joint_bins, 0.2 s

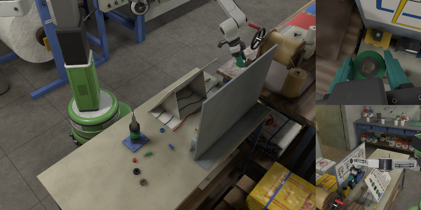R joints -6 109 115 81 -87 -50 -56, 895 -332 289, 47 -21 -85, -41 -91 0, 55. Torso joints 498. Base. Camera 312 -1552 1231, 6 70 -72, 100 -8 0

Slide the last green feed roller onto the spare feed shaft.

133 131 111 138 141 95 86 121 129 128 128 128
